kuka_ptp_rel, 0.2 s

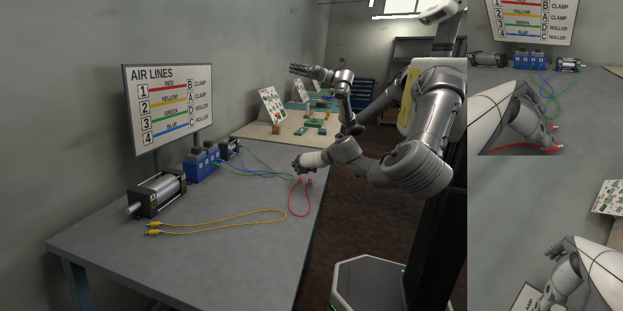R joints 29 31 -28 140 -22 -71 141, 590 -161 457, 74 65 17, 66 -75 3, 104, tips 9 -10 133, 25 112 135, 7 113 135, -11 113 131. L joints 17 69 -68 137 -16 -52 131, 457 187 56, 20 -58 -79, -95 -30 -2, 11, tips 17 -31 122, 18 -70 124, 7 -47 80, -11 -44 71. Torso joints 777. Base. Camera 308 1232 490, 39 -86 -35, -91 -42 1

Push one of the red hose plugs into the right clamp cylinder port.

L: PTP_REL {A1 -1.63, A2 6.16, A3 -1.23, A4 0.32, A5 -0.89, A6 8.50, A7 -2.03}
L: GRIP(11.6)
